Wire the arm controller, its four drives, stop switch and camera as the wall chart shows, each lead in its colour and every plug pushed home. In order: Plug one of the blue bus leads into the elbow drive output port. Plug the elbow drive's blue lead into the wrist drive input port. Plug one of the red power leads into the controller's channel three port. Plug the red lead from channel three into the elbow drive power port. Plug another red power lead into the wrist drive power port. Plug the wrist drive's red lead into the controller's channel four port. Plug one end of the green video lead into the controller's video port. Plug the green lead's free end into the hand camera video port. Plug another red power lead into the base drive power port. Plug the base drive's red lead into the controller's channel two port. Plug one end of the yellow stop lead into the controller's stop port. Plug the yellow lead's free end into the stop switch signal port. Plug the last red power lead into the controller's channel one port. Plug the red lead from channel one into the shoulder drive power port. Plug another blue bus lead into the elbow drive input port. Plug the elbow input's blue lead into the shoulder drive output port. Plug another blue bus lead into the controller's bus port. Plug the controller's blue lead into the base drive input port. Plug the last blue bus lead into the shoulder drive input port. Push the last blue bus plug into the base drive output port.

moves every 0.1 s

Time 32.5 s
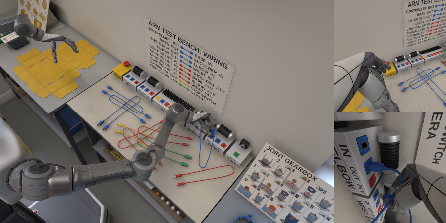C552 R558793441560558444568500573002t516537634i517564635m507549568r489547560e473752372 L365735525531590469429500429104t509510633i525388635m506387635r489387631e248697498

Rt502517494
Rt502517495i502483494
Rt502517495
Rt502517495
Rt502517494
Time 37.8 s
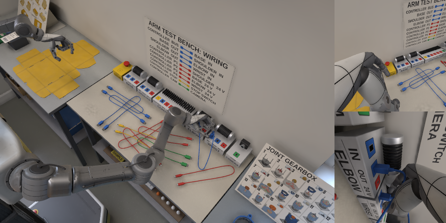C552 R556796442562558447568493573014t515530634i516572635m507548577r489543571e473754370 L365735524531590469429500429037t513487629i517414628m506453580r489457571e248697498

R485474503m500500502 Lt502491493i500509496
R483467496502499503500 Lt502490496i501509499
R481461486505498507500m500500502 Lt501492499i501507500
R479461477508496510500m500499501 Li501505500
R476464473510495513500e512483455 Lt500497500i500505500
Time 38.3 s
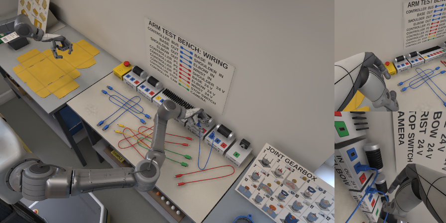C552 R547780440560564452567493574013t515530634i516571635m507548580r489543571e478748356 L365735525531590469429500429019t515475622i518426624m506453580r489457571e248697498

R476470471511495515500e509484455 Lt501496500
R477473472510495516500e506484458 Lt501496500i500502500
R478476474510495516500 Lt500499500
R479477475510495516500 Lt500496499i501506498r500499499
R479478475509494516500 Lt500498500i500501500m500500501r500499500
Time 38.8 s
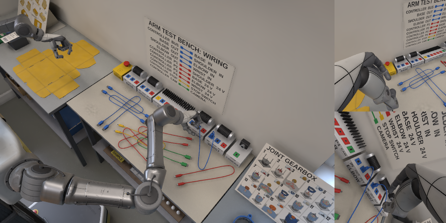C552 R534766426544586473560494580012t515530634i516571635m507547580r489543571e481740331 L365735524531590469429500429013t516471622i518429624m506453580r489457571e248697498

R479478475509494517500 Lt500497499i500503499
R480479475509495517500 Lt500500501i500498501
R480480476509494517500
R479480476509494517500
R479480476508494518500
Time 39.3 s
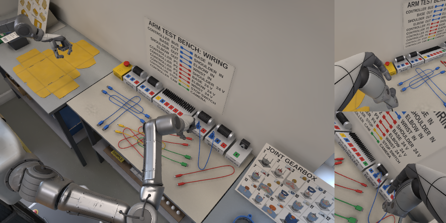C552 R521756414518598493551497586012t515530634i516571635m507547580r489543571e478731311 L365735524531590469429500429011t516469623i518430624m506453580r489456571e248697498

R479480475508494518500
R478479474508495518500
R476478473507494518500
R475477472507494518500e486479472
R475477472506495516500e486478475
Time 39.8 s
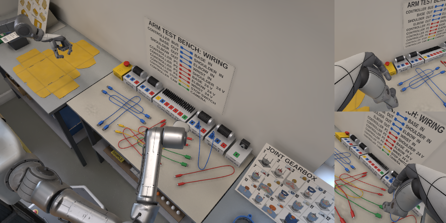C552 R506744400484598509541499591012t515530634i516571635m507547580r489543571e471719294 L365735524531590469429500429011t516469623i518430624m506453580r489456571e248697498

R475479473505495514500e485479477
R478482477504496511500e486482481
R482484481502498507500
R488490488
R495495495
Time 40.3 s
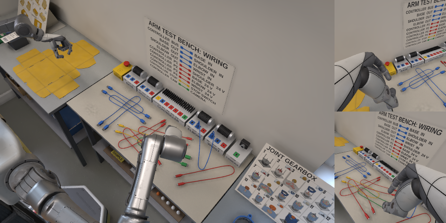C552 R495735390469594513536499593012t515530634i516571635m507547580r489543571e463709283 L365735524531590469429500429011t516469623i518430624m506453580r489456571e248697498

R499498498
hold
hold
hold
R498499498
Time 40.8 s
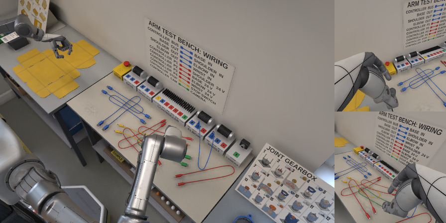C552 R495735389468594513536500593012t515530634i516571635m507547580r489543571e463709283 L365735524531590469429500429011t516469623i518430624m506453580r489456571e248697498

R498499498
hold
hold
B501499500
B505493500
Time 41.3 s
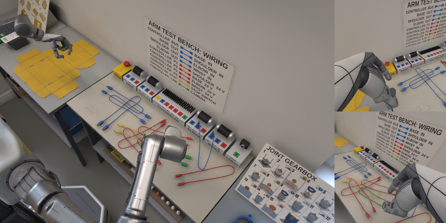C552 R495735389468594513536500593012t515530634i516571635m507547580r489543571e463708283 L365735524531590469429500429011t516469623i518430624m506453580r489456571e248697498

B512483500
B520472500
B527462499
B531456499
B534452500
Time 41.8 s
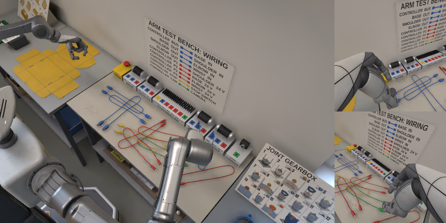C552 R516735386468594513536500593012t515530634i516571635m507547580r489543571e483709280 L386735522531590469429500429011t516469623i518430624m506453580r489456571e269698496

B535451500
B533454500
B529459500
B523467500
B517476499
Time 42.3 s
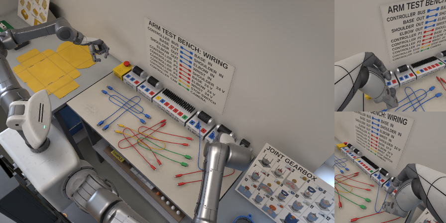C552 R546735382468594513536500593012t515530634i516571635m507547580r489543571e512708276 L417735517530590469429500429011t516469623i518430624m506453580r489456571e297697491

B509488499
hold
R494497500
hold
hold
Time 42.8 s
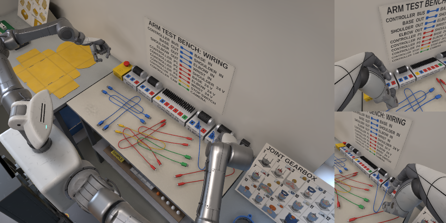C552 R547734382468594513536500593012t515530634i516571635m507547580r489543571e515708275 L417735517531590469429500429011t516469623i518430624m506453580r489456571e301697491

hold
hold
hold
hold
hold
